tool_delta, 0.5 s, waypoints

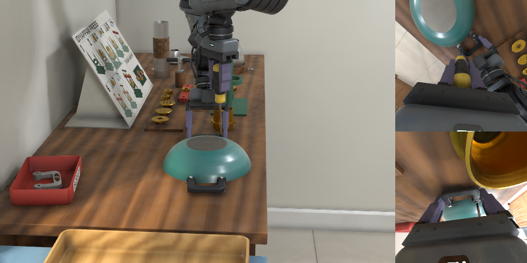R 21 621 1650, -2 87 -50, 100 0 -2, 85. L 54 475 1623, 1 100 -2, -56 2 83, 30. Base. Camera 643, 0 35 94, 100 1 0

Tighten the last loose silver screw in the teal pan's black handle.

R499501500499500500490 L496499501498500614470 B500500500
